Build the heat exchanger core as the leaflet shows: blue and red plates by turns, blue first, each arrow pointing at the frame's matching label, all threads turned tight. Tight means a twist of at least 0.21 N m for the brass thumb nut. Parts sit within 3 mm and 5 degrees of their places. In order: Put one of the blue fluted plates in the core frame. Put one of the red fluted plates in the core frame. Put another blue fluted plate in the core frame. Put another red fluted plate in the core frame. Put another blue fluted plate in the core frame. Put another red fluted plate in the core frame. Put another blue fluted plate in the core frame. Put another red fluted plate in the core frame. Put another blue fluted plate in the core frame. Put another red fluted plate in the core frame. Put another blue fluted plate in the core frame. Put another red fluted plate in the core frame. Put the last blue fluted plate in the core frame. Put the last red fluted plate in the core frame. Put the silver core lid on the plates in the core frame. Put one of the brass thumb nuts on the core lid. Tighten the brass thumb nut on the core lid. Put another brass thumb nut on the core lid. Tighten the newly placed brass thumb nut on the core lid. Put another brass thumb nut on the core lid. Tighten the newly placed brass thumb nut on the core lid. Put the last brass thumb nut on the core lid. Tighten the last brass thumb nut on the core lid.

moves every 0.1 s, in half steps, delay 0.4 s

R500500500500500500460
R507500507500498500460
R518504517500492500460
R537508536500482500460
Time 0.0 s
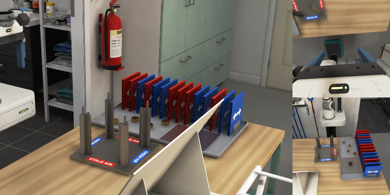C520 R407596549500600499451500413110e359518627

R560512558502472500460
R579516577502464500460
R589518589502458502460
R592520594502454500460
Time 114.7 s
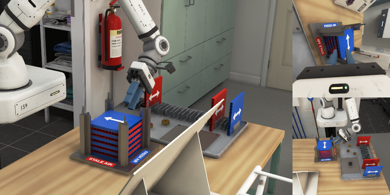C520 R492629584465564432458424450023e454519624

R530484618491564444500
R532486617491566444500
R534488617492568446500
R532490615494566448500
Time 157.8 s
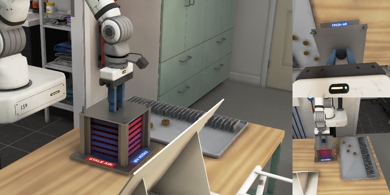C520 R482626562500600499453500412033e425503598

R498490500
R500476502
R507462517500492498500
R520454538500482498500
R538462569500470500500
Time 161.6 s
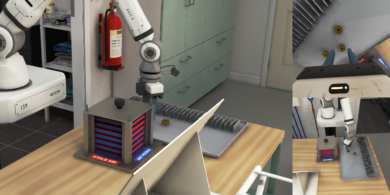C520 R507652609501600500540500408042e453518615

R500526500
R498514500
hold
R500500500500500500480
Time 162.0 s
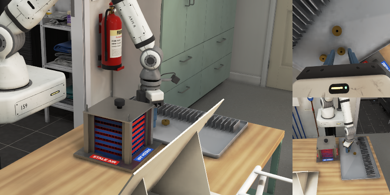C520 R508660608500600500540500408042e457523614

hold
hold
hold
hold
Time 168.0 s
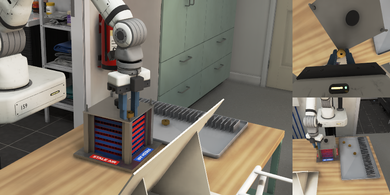C520 R491624543501600500578499562026e431510588

hold
hold
R500500500
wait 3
R500502500500546500504
R500504502500594500500
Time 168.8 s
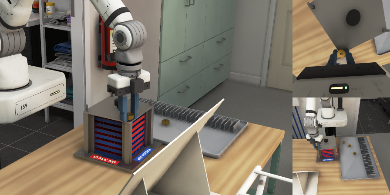C520 R491625543501600500578500562026e432510587

R500504502502616500500
R500504502502616500500
R500504502500618502500
R500504502500618502500
R500504502502618500500
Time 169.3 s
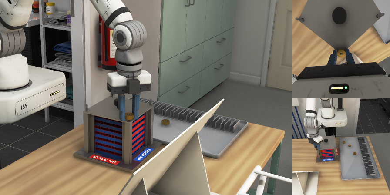C520 R491625543501600500599499515026e432510587

R500504502502618500500
R498504502502618500500
R498504502502618502500
R498504502502618502500
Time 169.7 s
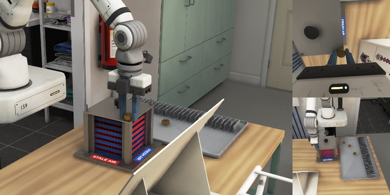C520 R492625543501600500577499437026e432510587

R498504502502618502500
R498504502500618500500
R498504502500618500500
R498504502502618500500
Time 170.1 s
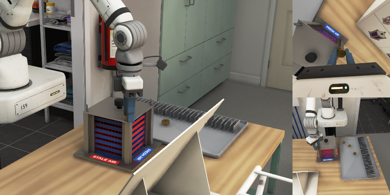C520 R492625543501600500494500400026e432510587

R497504504502618500500
R499504504502618500500
R499504504502618500500
R499504504502618500500
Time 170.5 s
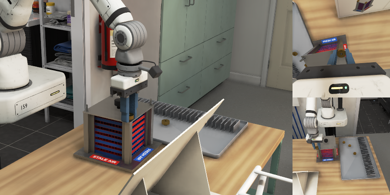C520 R492626542501600500422500438026e432510587

R499504504502616500500
R499504504502616500500
R499504504500618500500
R499504504500618502500
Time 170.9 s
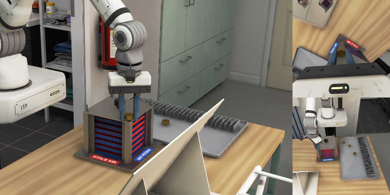C520 R491626542501600500400501506026e432510587

R499504504502618500500
R499504504502618500500
R500504502500610500510
R500504502500568500509
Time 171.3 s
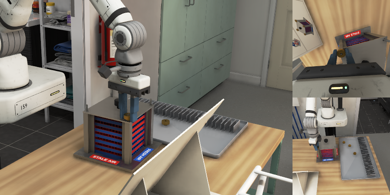C520 R491626543500600499437501578026e432510587

R502504502502516500500
R500502500502458500500
R500500500500414500500
R500498500500392500500
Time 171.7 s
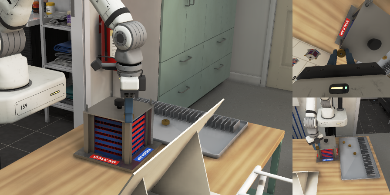C520 R491626543501600500503500600031e432510587

R500498500500386500500
R500500500500384500500
R500500500500382498500
R500500502500382498500
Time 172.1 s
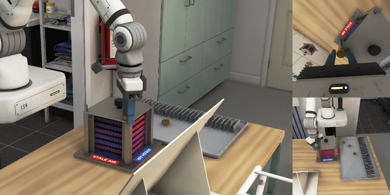C520 R491626543500600500455500589035e432511587

R500498500500382500500
R500498500500384500500
R500500500500384500500
R500500500500384500500
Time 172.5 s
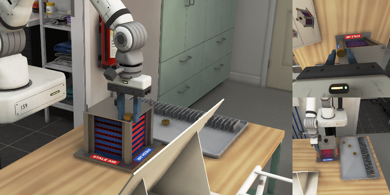C520 R491626543501600500401501517035e432511587

R500500500500382500500
R500500500500382500500
R500500500500382500500
R500498500500384500500
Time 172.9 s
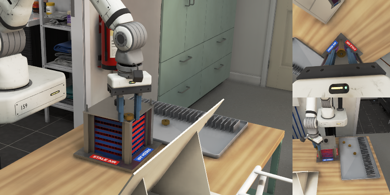C520 R491626543500600500415500447035e432511587

R500498502500384500500
R500500502500382500500
R498500500500382500500
R498500500500384500500
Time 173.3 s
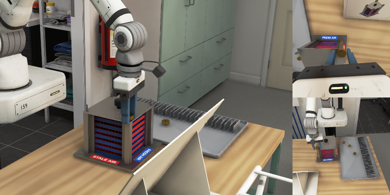C520 R492626543500600500483500401035e432511587

R500498500500384498500
R500498500500382498500
R500500500500382500500
R500500500500384500500
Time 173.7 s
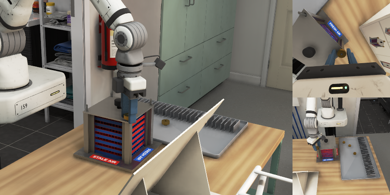C520 R491626543500600500570500428035e432511587

R500500500500384500500
R498500500500382500500
R500500500500390500500
R500500500500430500500
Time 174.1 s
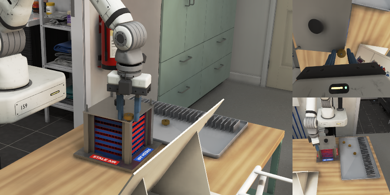C520 R492626543501600500600499504035e432511587

R500498500500472500500
hold
hold
R500500500500504500487
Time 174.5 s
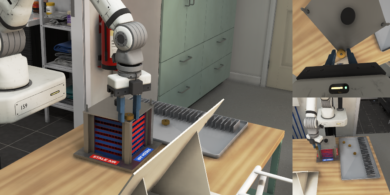C520 R491626543500600500579500562035e432511587

R500500500500516500500
R500500500500552500500
R500500500500592500500
R500500502500612500500
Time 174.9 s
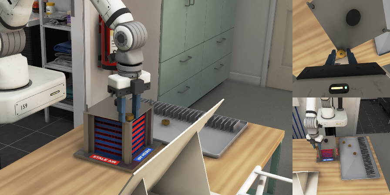C520 R491626543500600500579500561033e432511587

R500500502500616500500
R500500502500618500493
R500500502500618500504
R500500502500618500500
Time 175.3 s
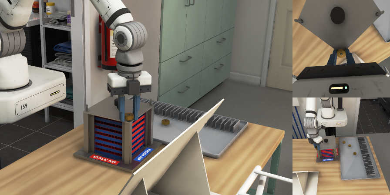C520 R491626543500600500600500501027e432511587

R500500502500618500500
R498500502500618502500
R498500502500616502500
R498500502500616500500
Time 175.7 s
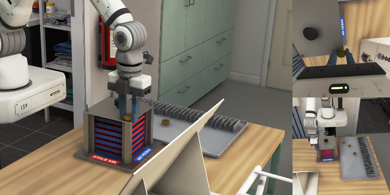C520 R492626543501600500567499426027e432511587

R498500502500618500500
R498500502500618500500
R498500502502616500500
R497500504502616500500
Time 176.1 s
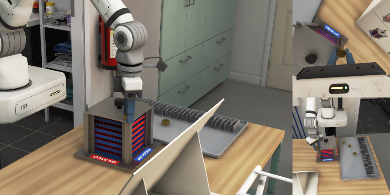C520 R492626543501600500501500400027e432511587

R497500504500618502500
R499500504500618502500
R499500504502618500500
R499500504502616500500
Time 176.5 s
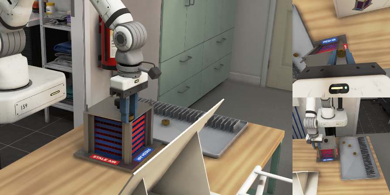C520 R492626543501600500420500440027e432511587

R499500504500616500500
R499500504500618500500
R499500504500618500500
R499500504500618500500
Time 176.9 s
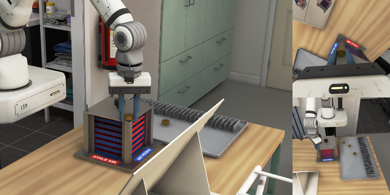C520 R491626543500600500400500509027e432511587

R499500504500616500500
R500500502500616500500
R502500502500608500510
R502500502500568500508
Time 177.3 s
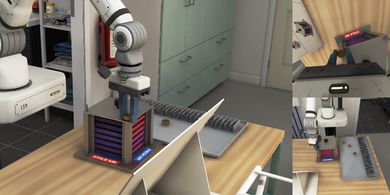C520 R491626543500600500441501580027e432511587

R502500502500514500500
R500500500500454500500
R498500500500408500500
R498500500500386500500
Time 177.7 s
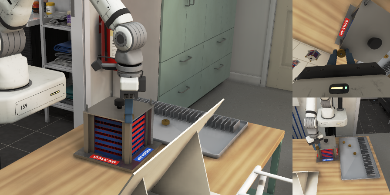C520 R492626543500600500507500600035e432511587

R500498500500382500500
R500498500502384500500
R500500500502384500500
R500500500500382500500
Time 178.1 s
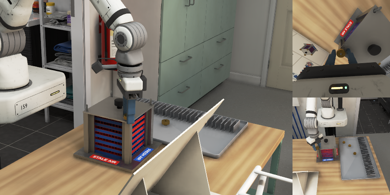C520 R491626543500600500455501589035e432511587

R500500500500382498500
R500498502500384498500
R498500500500384500500
R500500500500382500500
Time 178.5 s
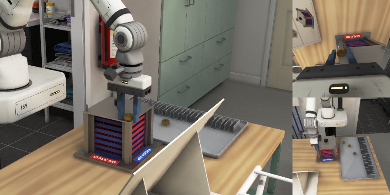C520 R491626543500600500404500527035e432511587

R500500500500382500500
R500500500500384500500
R500500500500384500500
R500500500500382500500
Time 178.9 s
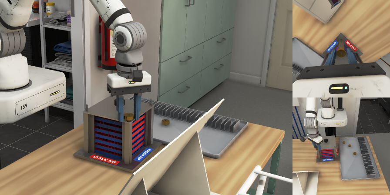C520 R491626543501600500416500446035e432511587

R500498500500382500500
R500498500500382500500
R500500500500384500500
R500500500500384500500
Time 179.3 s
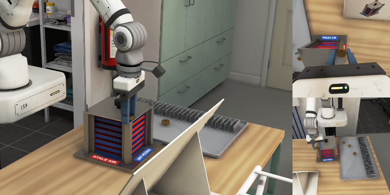C520 R492626543500600500483500401035e432511587

R500500500500382498500
R500498502500382498500
R498500500500384500500
R498500500500384500500
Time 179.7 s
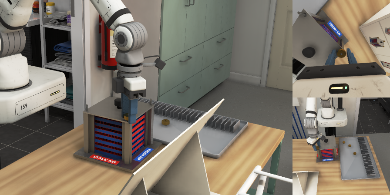C520 R492626543500600500570500428035e432511587

R500500500500382500500
R500498500500382500500
R500498500500390500500
R500500500500430498500
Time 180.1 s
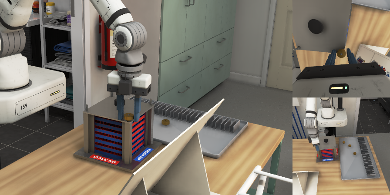C520 R491626543500600500600500493035e432511587

R500500500500472498500
hold
hold
R500500500500506500487
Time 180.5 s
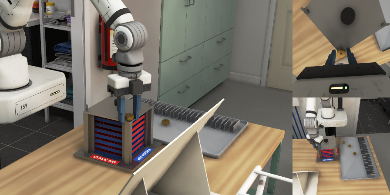C520 R492626543500600500580500561035e432511587

R500500500500516500500
R500500500500552500500
R500500502500590500500
R500500502500612502500
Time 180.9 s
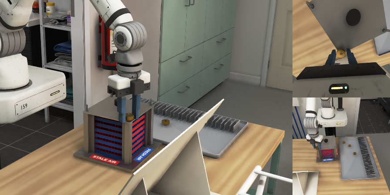C520 R492626543501600500579499561035e432511587

R500500502500618502493
R500500502500618500504
R500500502500618500500
R500500502500618500500
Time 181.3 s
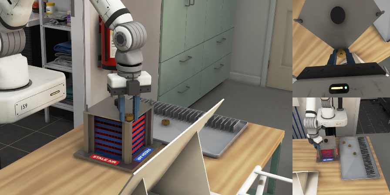C520 R491626543501600500599499512027e432511587

R500500502500616500500
R500500502502616500500
R500500502502618500500
R500500502500618500500
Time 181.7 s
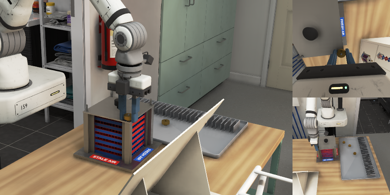C520 R492626543501600500575499433027e432511587

R498500502500618502500
R498500502502616500500
R498500502502616500500
R500500502500618500500
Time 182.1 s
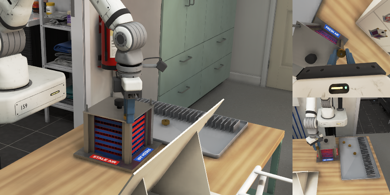C520 R492626543501600500490500400027e432511587

R499500504500618502500
R499500504500618500500
R499500504502616500500
R499500504502616500500
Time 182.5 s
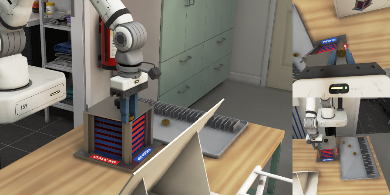C520 R492626543501600500426500432027e432511587

R499500504502618500500
R499500504500618500500
R499500504500618500500
R500500502500618500500
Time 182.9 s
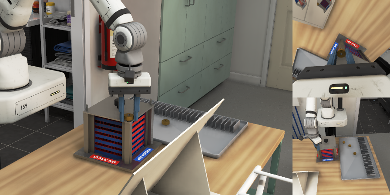C520 R491626543500600500400500509027e432511587

R500500502500618500500
R500500502500616500500
R500500502500608500510
R500500502500566500508
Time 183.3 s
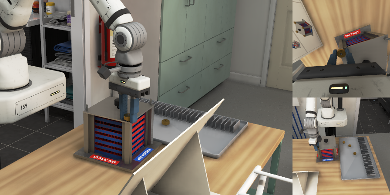C520 R491626543501600500441501580027e432511587

R500500502500514500500
R500500500500454500500
R500500500500408500500
R500500500500386500500
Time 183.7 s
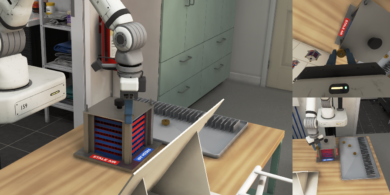C520 R491626543501600500506500600037e432511587

R500498500500384500500
R500500500500384500500
R500500500500382500500
R500500500502382500500
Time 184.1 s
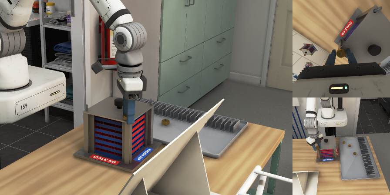C520 R491626543501600500455501589035e432511587

R500500500500382500500
R500500500500384500500
R500498500500384500500
R500500500500382500500
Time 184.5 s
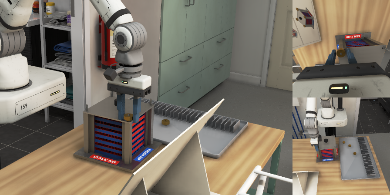C520 R491626543500600500404500527035e432511587

R498500500500382500500
R498500500500384500500
R500500500500384500500
R500500500500382500500
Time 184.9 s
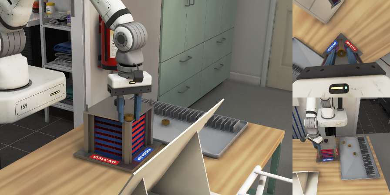C520 R492626543500600500416500446035e432511587

R500500500500382500500
R500500500500384500500
R500500500500384500500
R500500500500382500500
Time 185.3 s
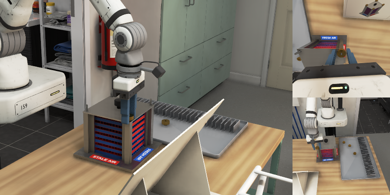C520 R491626543500600500483500401035e432511587

R500498500500382500500
R500500500500382500500
R500500500500384500500
R500500502500384500500
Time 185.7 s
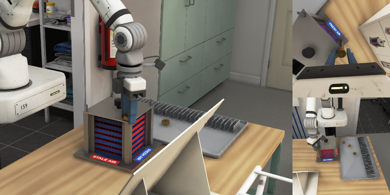C520 R491626543500600500562500422035e432511587

R500498500500382500500
R498498500500382498500
R498500500500390498500
R500500500500430500500
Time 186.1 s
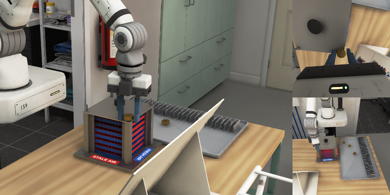C520 R492626543500600500600500493035e432511587

R500500500500472500500
hold
hold
hold
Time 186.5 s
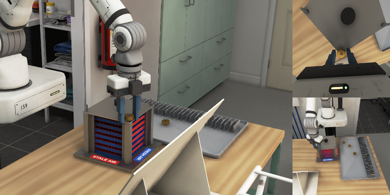C520 R491626543500600500579500562035e432511587

hold
R500500500500504500487
R500500500500516500500
R500500500500552500500
R500500500500590500500
